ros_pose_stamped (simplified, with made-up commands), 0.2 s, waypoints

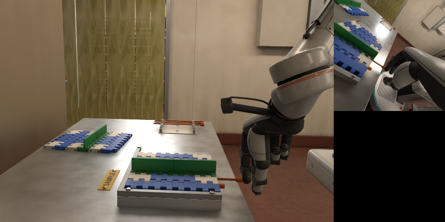R 440 242 39, -1 -10 -100, 0 -100 10, 21, tips 21 45 177, 34 87 178, 8 87 178, -14 57 93, -30 56 84. Base. Camera 612 892 315, 4 -98 -19, -100 -4 2
pose: {position: {x: 0.4397, y: 0.2424, z: 0.0387}, orientation: {x: 0.999, y: -0.001, z: -0.004, w: 0.048}}
gripper: {position: 0.0208}
thumb: {thumb_x: 0.0211, thumb_y: 0.0451, thumb_z: 0.1766}
index: {index_x: 0.0340, index_y: 0.0871, index_z: 0.1785}
middle: {middle_x: 0.0085, middle_y: 0.0872, middle_z: 0.1780}
ring: {ring_x: -0.0141, ring_y: 0.0571, ring_z: 0.0934}
little: {little_x: -0.0299, little_y: 0.0558, little_z: 0.0843}
base: {forward: 0.0000, left: 0.0000, turn_left: 0.000}

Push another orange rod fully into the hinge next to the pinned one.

pose: {position: {x: 0.4685, y: 0.2427, z: 0.0390}, orientation: {x: 0.998, y: 0.002, z: -0.001, w: 0.056}}
thumb: {thumb_x: 0.0213, thumb_y: 0.0459, thumb_z: 0.1768}
middle: {middle_x: 0.0086, middle_y: 0.0869, middle_z: 0.1777}
ring: {ring_x: -0.0137, ring_y: 0.0571, ring_z: 0.0936}
little: {little_x: -0.0294, little_y: 0.0558, little_z: 0.0846}
base: {forward: -0.0001, left: 0.0001, turn_left: 0.000}
